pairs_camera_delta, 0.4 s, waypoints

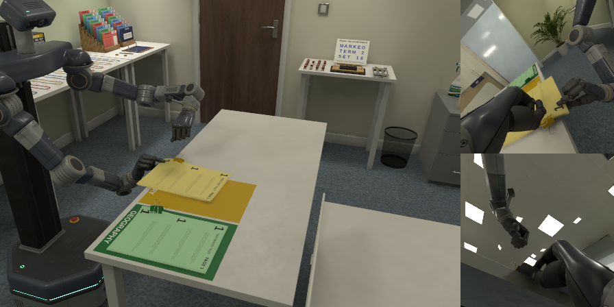R -277 39 1508, 97 0 -25, -13 -85 -51, 0, tips 15 39 125, 16 53 126, 6 45 63, -10 43 56, -22 41 51. L -213 -39 1510, -9 97 23, 25 -20 95, 0, tips 35 -65 102, 21 -42 63, 5 -40 64, -10 -37 59, -22 -37 54. Base. Camera 1490, 3 -89 -45

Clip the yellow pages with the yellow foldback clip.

R: position x=+0 y=+0 z=+0 grip=+16 thumb thumb_x=+1 thumb_y=-14 thumb_z=-2 index index_x=-1 index_y=+16 index_z=-1 middle middle_x=+0 middle_y=-1 middle_z=+11 ring ring_x=+0 ring_y=-3 ring_z=+9 little little_x=+1 little_y=-2 little_z=+6 | L: position x=+0 y=+0 z=+0 rotation rx=+0.0 ry=+0.0 rz=+0.0 thumb thumb_x=+0 thumb_y=+0 thumb_z=+0 index index_x=+0 index_y=+1 index_z=+0 middle middle_x=+0 middle_y=+0 middle_z=+0 ring ring_x=+0 ring_y=+0 ring_z=+0 little little_x=+0 little_y=+0 little_z=+0 | base forward=+0 left=+0 turn_left=+0.0
